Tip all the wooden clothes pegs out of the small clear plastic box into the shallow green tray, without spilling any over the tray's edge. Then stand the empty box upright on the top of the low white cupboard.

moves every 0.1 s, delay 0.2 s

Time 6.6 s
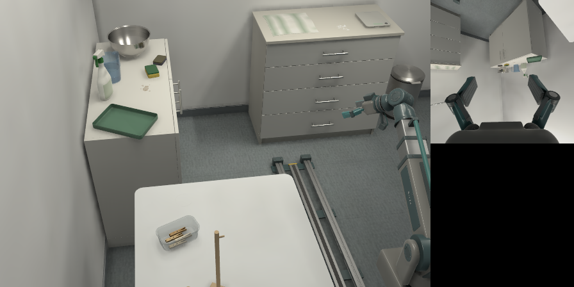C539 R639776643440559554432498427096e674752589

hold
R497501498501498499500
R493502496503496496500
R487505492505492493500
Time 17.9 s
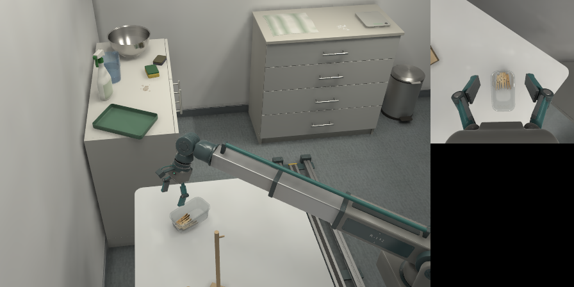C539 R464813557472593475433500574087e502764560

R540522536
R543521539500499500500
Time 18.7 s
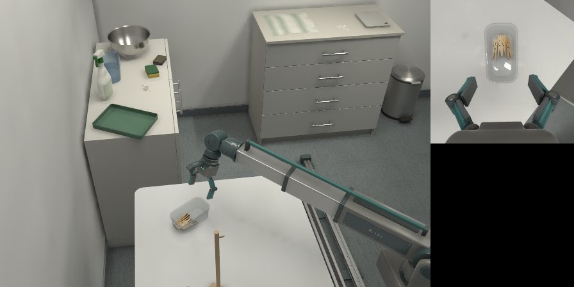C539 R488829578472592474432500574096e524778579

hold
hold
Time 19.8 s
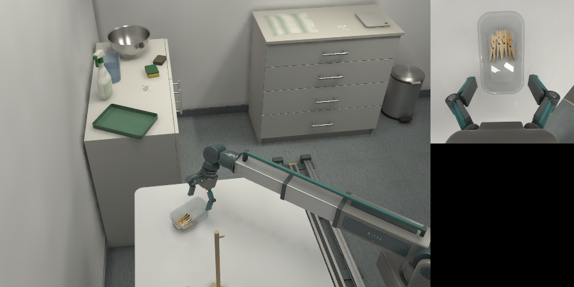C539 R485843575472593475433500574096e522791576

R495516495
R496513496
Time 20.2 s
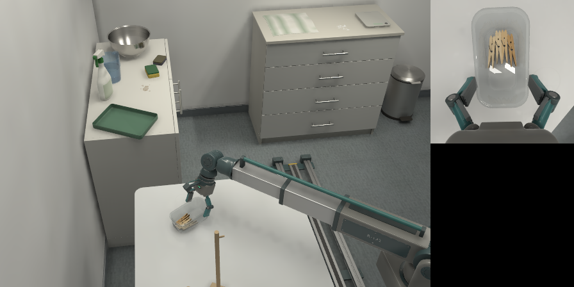C539 R483850573472593475433500574096e520797574

hold
hold
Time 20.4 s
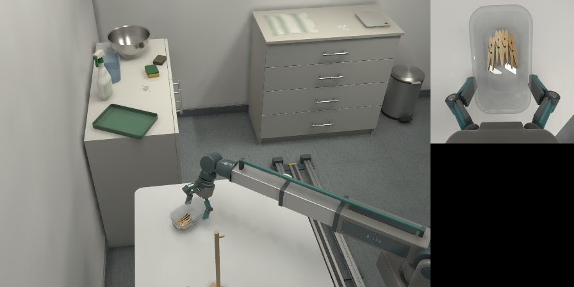C539 R482851572472593475433500574096e520798574

R500500500500500500489
hold
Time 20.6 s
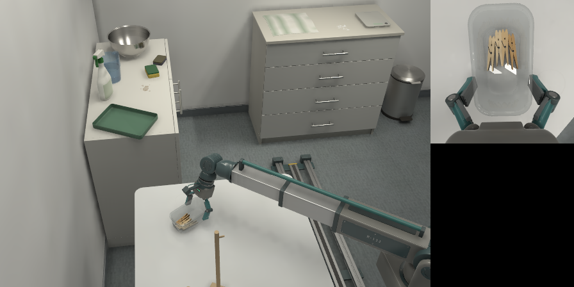C539 R482851572472593475433500574096e520798574

hold
hold
hold
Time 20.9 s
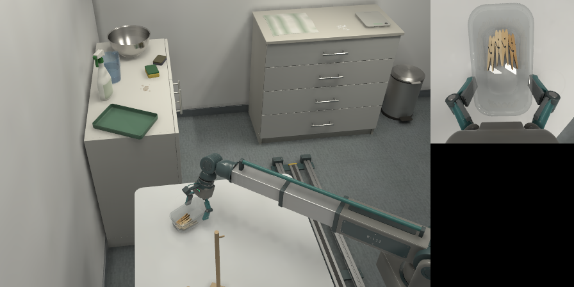C539 R482851572472593475433500574089e520798574

hold
R500500500500500500495
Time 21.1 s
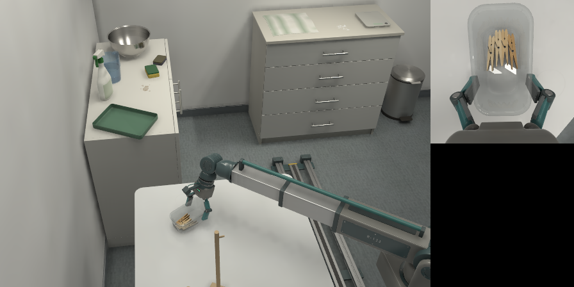C539 R482851572472593475433500574088e520798574

hold
hold
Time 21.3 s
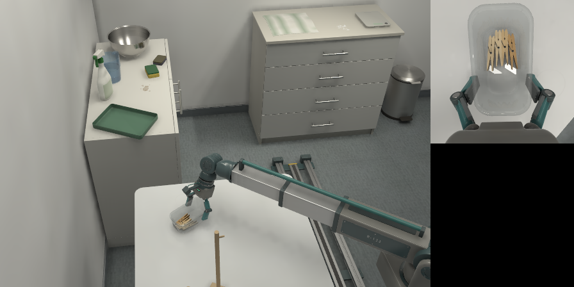C539 R482851572472593475433500574088e520798574

R499495500
R499489500
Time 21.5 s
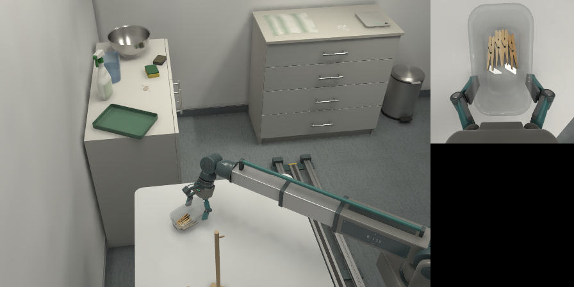C539 R482851572472593475433500574088e520798574

R499478501
R499469502
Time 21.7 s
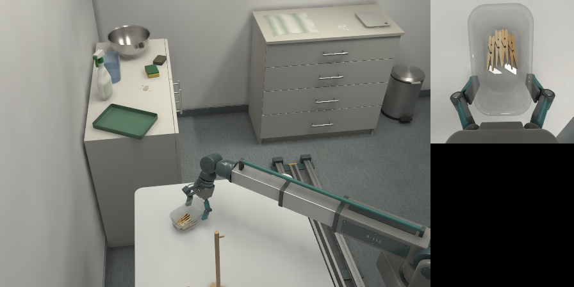C539 R482850572472593475433500574088e519797574

R497458503500501500500
R495449505500502500500
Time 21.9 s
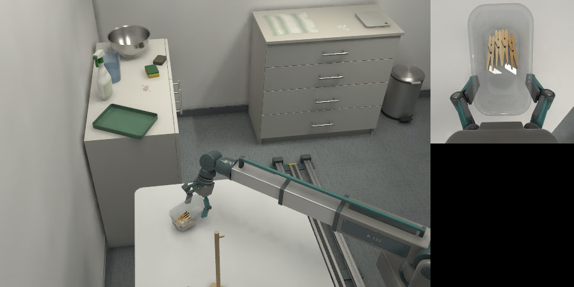C539 R482843573472593475433500574088e519792574

R492445507500503500500
R489446510500504500500
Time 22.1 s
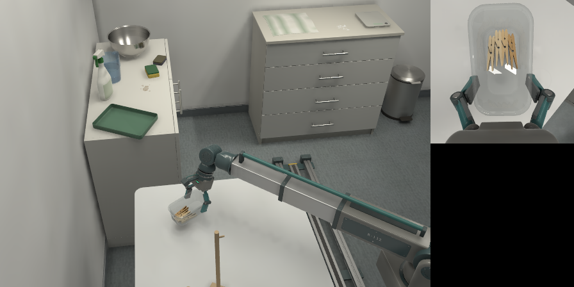C539 R481833574472593475434500575088e519784574

R486450513499505500500
R484456516499505500500
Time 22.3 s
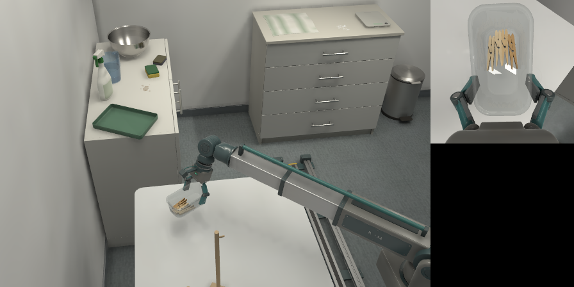C539 R479823576471593476436500577088e517775576

R484468516500504500500
R485480514500503501500
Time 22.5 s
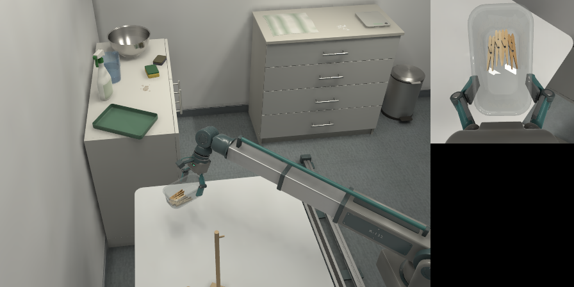C539 R477817578471593476438500578088e514768578

R491491508
R496496504
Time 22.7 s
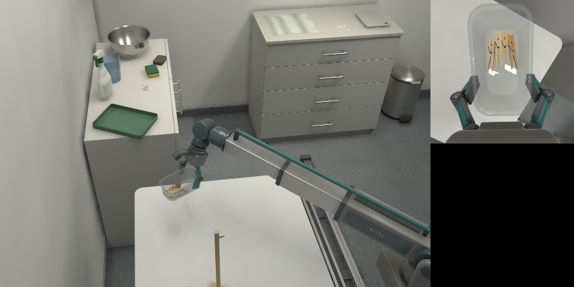C539 R473812581470593477440500580088e512764580

hold
hold
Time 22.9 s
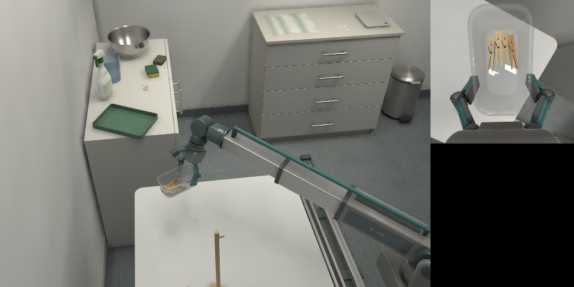C539 R473812582470592477440500580088e511763581

hold
B500499500
B500496501
B500491503
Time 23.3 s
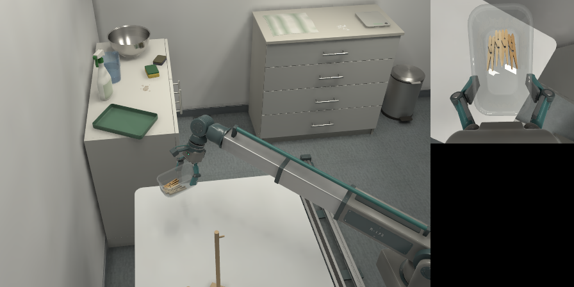C539 R473812582469592477440500580088e511763582

B500486504
B500481505
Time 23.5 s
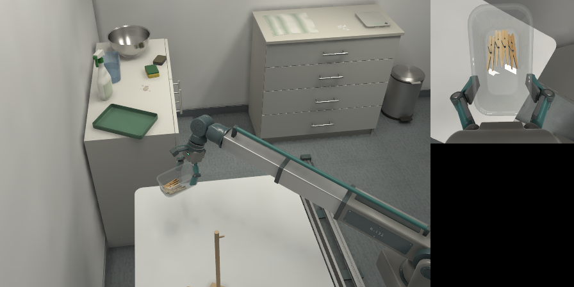C539 R472812582469592477440500580088e511763583

B500476506
B500472508
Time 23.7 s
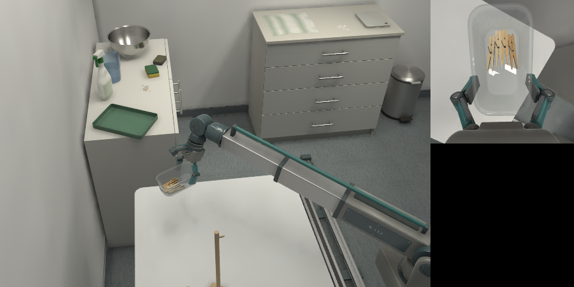C539 R471812585470592477439500579088e509763585

B500468509
B500464510
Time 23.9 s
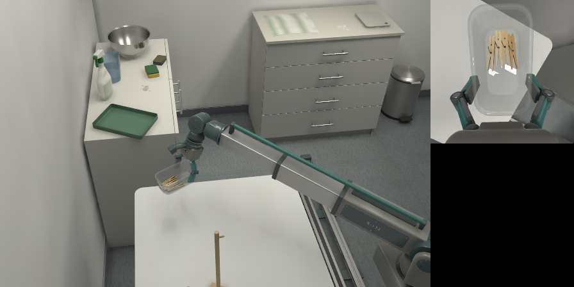C539 R470812588470592477439500579088e507763589

B499460511
B498455512
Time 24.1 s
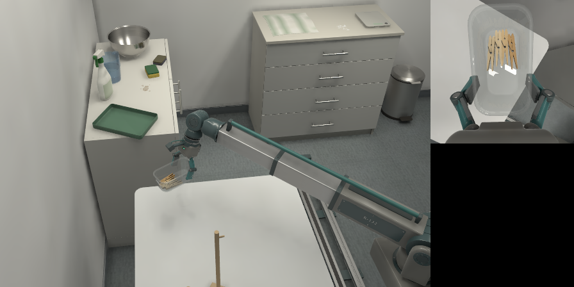C539 R466812593470592476437500578088e505763594

B499451513
B498448514
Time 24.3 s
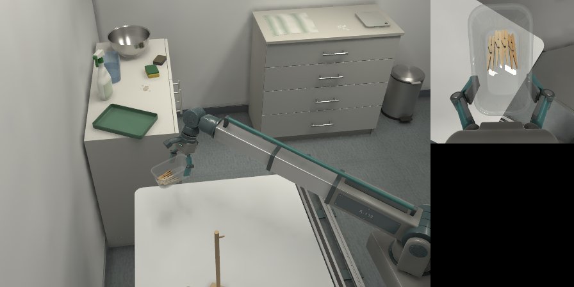C539 R464812598471592476436500577088e502763601

R499501500 B496445516
B496442516
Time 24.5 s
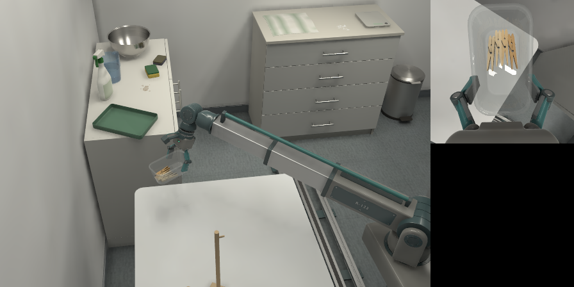C539 R460812605471593475434500575088e498763608

B496439517
B494437517
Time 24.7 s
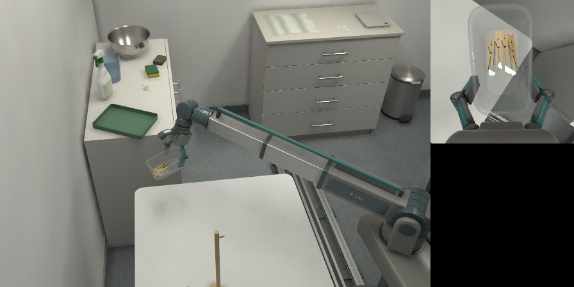C539 R456812612472592474432500574088e494763616

B493434518
B492432519
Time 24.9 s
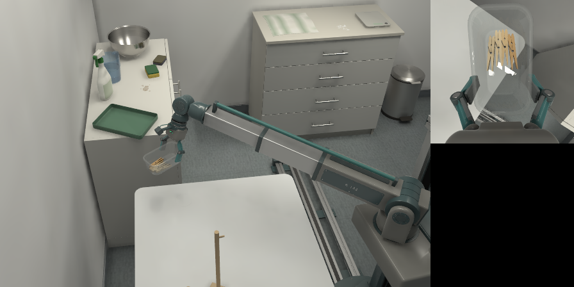C539 R452812620473593474430500572088e490763625

B490430519
B490429519
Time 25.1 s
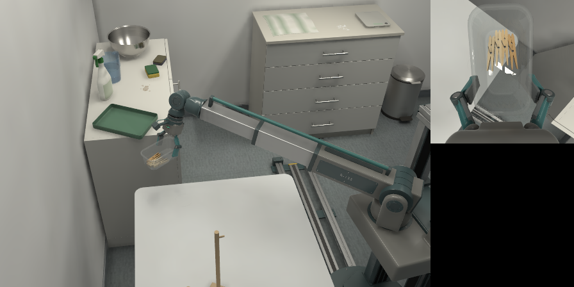C539 R449812626473592473429500570088e486763634

B489428520
B487428520
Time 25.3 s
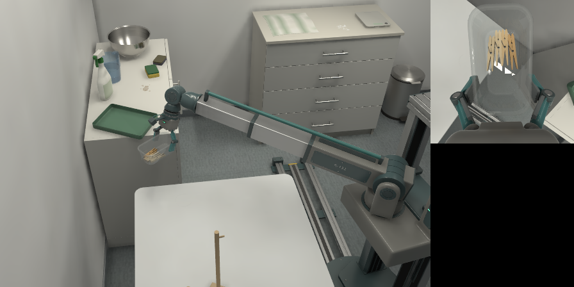C539 R445812635474592472427500568088e482763645

B485428520
B485428520
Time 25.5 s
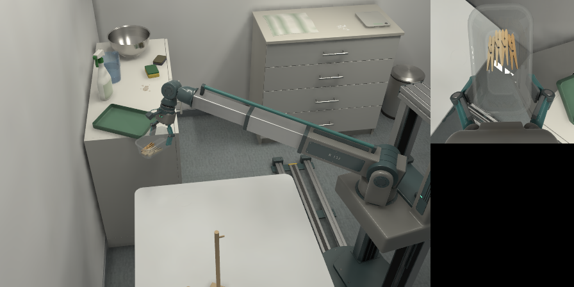C539 R440812646475592471424500565088e477763655

B484428520
B482429520
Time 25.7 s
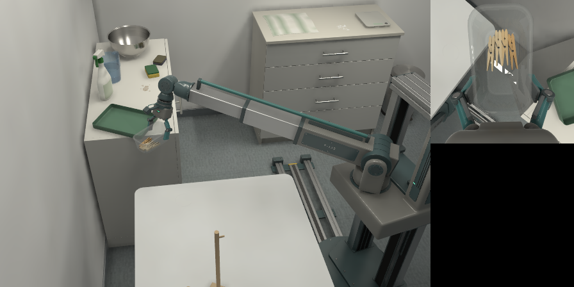C539 R436812656476592470422500563088e473763665

B482430520
B481432519
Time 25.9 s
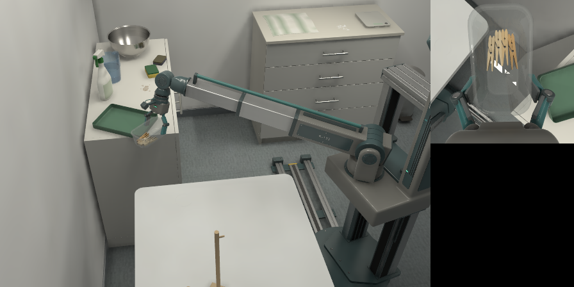C539 R433812665477592470420500560088e470763675

B480434519
B480435519
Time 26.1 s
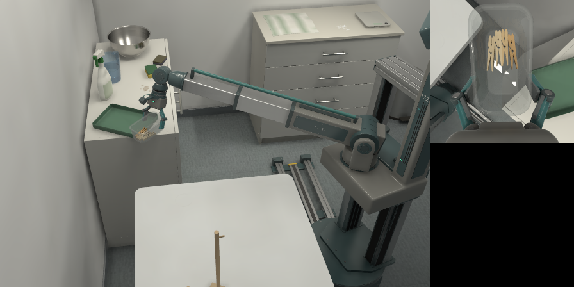C539 R430812671478592469419500558088e466763685

B480437518
B480441517
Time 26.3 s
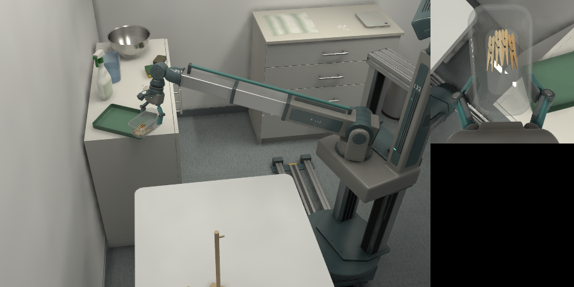C539 R427812681479592468417500555088e463763694

B480444516
B480447516
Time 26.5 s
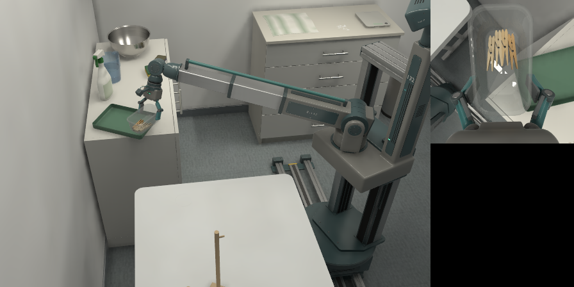C539 R425812687479592468416500554088e460763702

B480450515
B482453514
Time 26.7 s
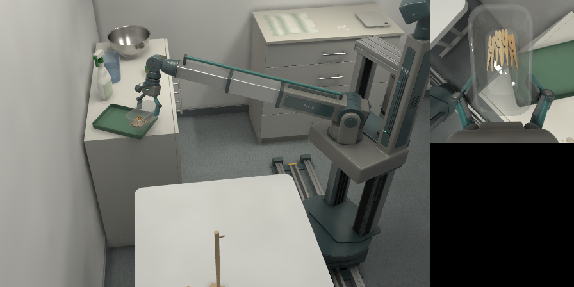C539 R422812696480592467414500551088e458763710

B483456513
B483460512
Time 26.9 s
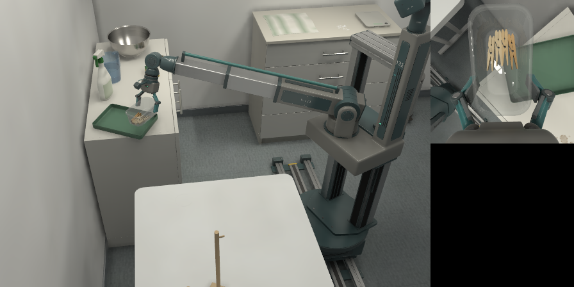C539 R421812700481592467413500550088e456763717

B484465511
B486469509
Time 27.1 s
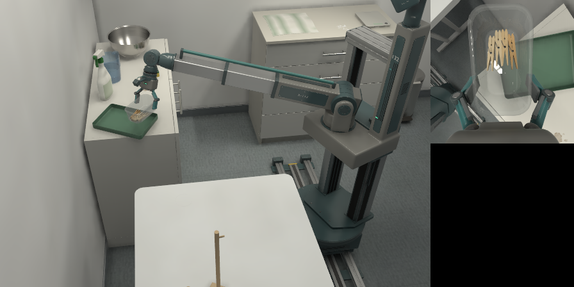C539 R419812707482592466412500548088e454763723

B488472508
B489476507
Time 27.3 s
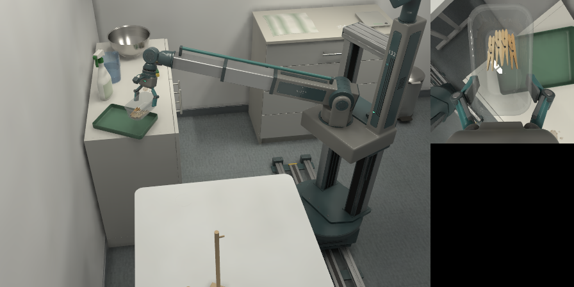C539 R418812710482592466412500547088e453763727

B490481506
B492485505
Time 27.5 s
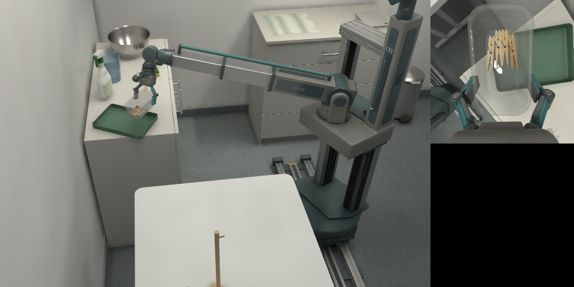C539 R417812715483592466411500545088e451763731

B495489504
B497493502
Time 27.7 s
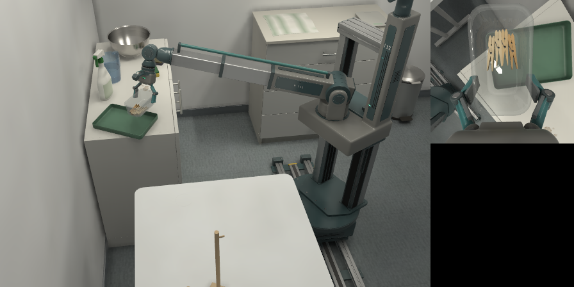C539 R417812716483592466411500545088e451763733

hold
hold
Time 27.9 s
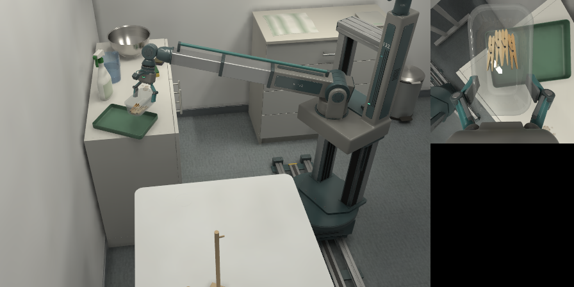C539 R416812717483592466410500544088e451763735

hold
hold
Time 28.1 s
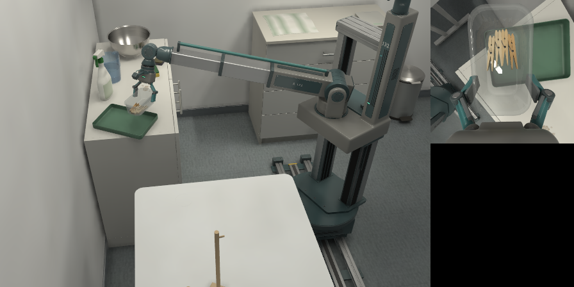C539 R417812717483592466410500544088e451763735

hold
R494500508500497500500
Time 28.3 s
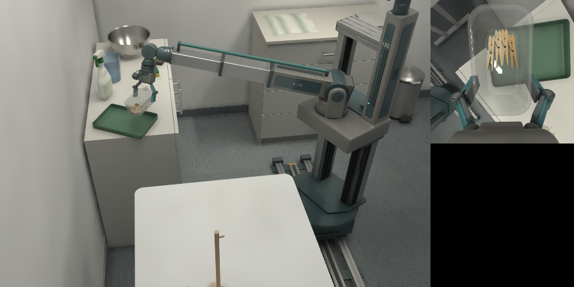C539 R417812717483592466410500544088e451763735

R488500517502493499500
R479499529505489498500
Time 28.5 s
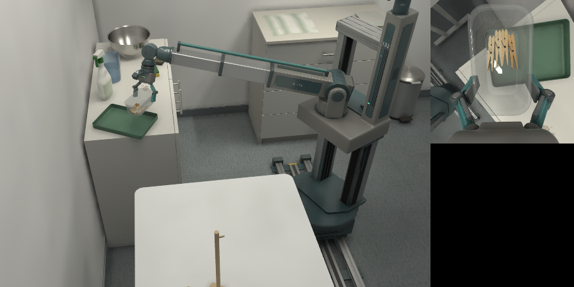C539 R415812719484593466409500543088e450763735

R474499535509487497500
R472498537513486496500
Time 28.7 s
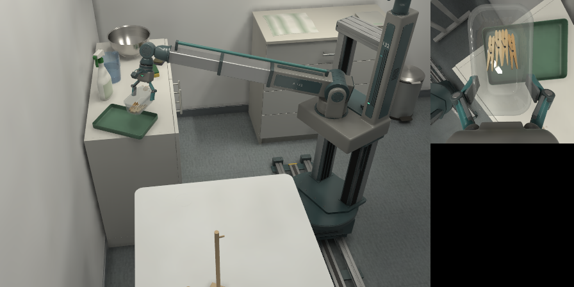C539 R413812723486593467407500538088e445763739

R473497535517487495500
R476496530519488495500
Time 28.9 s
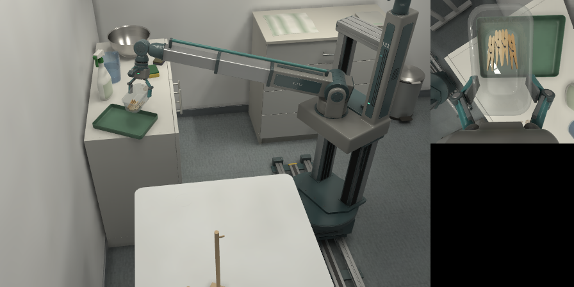C539 R406812731493597475404500527088e437761742

R478496525520489496500
R480497520521490497500
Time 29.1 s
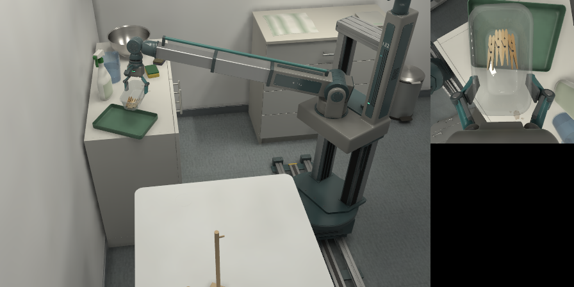C539 R402811737498599487402500520088e430759742

R482497516521491498500
R484498511522491498500
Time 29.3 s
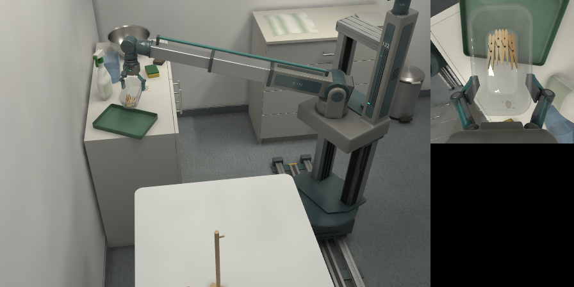C539 R399811741500600500401500514088e424758739

R485498508522491498500
R486499505522492499500
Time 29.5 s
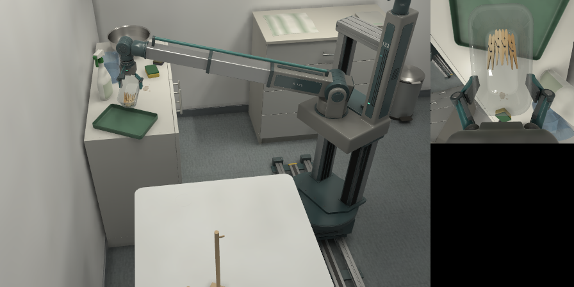C539 R396810742501599514400500508088e420758734

R488500502522493500500
R491501498522495500500
